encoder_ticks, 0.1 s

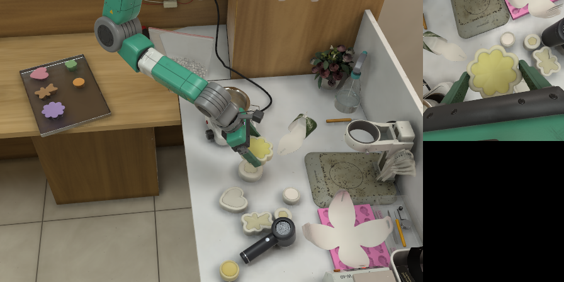R joints 18 -21 30 107 33 -61 -42, 259 -264 158, 56 -10 -82, -18 -98 0, 91. Torso joints 409. Base. Camera -8 -1140 1248, 10 64 -76, 99 -13 2
2251,1807,2387,3263,2421,1356,1569,91,409,0,0,2048

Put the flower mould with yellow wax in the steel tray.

2251,1808,2388,3263,2422,1356,1568,86,409,-62,1,2049
